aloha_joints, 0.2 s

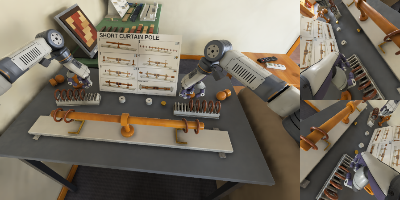R joints 73 28 -66 74 85 -88 -48, 602 -138 95, -1 -31 -95, 0 95 -31, 9, tips 17 30 106, 18 64 108, 7 43 74, -10 40 66, -22 39 59. L joints 80 47 -76 57 99 -87 -75, 621 391 96, -4 30 -95, -12 95 31, 10, tips 17 -29 107, 18 -64 108, 6 -44 74, -10 -40 66, -22 -39 60. Torso joints 627. Base. Camera 131 8 559, 69 7 -73, 10 -100 0
[1.388, 0.825, -1.318, 0.994, 1.727, -1.512, -1.301, 0.10, 0.017, -0.029, 0.107, 0.018, -0.064, 0.108, 0.006, -0.044, 0.074, -0.010, -0.040, 0.066, -0.022, -0.039, 0.060, 1.269, 0.495, -1.155, 1.295, 1.490, -1.527, -0.835, 0.09, 0.017, 0.030, 0.106, 0.018, 0.064, 0.108, 0.007, 0.043, 0.074, -0.010, 0.040, 0.066, -0.022, 0.039, 0.059, 0.627, 0.000, 0.000, 0.000]

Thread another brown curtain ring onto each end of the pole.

[1.383, 0.823, -1.319, 0.990, 1.724, -1.505, -1.304, 0.10, 0.018, -0.030, 0.106, 0.018, -0.064, 0.108, 0.006, -0.043, 0.074, -0.010, -0.040, 0.066, -0.021, -0.039, 0.060, 1.265, 0.495, -1.155, 1.295, 1.484, -1.520, -0.839, 0.09, 0.017, 0.030, 0.106, 0.017, 0.064, 0.108, 0.006, 0.043, 0.074, -0.010, 0.040, 0.066, -0.021, 0.040, 0.059, 0.628, 0.000, 0.000, 0.000]
